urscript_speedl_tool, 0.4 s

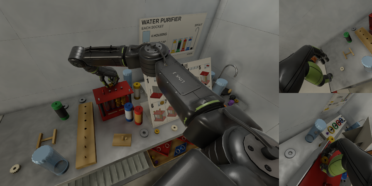R -159 416 508, 0 100 -1, 81 1 59, 17, tips 13 31 124, 23 62 124, 5 64 125, -10 43 56, -22 42 51. L -442 226 87, 0 100 1, 45 1 -89, 35, tips 15 -22 124, 24 -72 126, 6 -72 125, -10 -40 66, -21 -39 60. Base. Head -37 43. Camera 1406, 0 69 73, 100 0 0

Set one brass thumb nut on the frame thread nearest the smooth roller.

speedl(in_tool([-0.002, -0.001, -0.005, 0.00, 0.02, -0.12]), a=5) # right
rq_move(251) # right
set_thumb([-0.003, -0.024, 0.011]) # right
set_index([0.001, 0.006, 0.003]) # right
set_middle([0.000, 0.011, 0.004]) # right
set_ring([0.000, 0.000, 0.000]) # right
set_little([0.000, 0.000, 0.000]) # right
speedl(in_tool([0.001, 0.001, -0.001, 0.00, 0.00, 0.00]), a=5) # left
rq_move(161) # left
set_thumb([0.000, 0.000, 0.000]) # left
set_index([0.000, 0.000, 0.000]) # left
set_middle([0.000, 0.000, 0.000]) # left
set_ring([0.000, 0.000, 0.000]) # left
set_little([0.000, 0.000, 0.000]) # left
set_base([0.000, 0.000, 0.000])
set_head([0.00, 0.00])
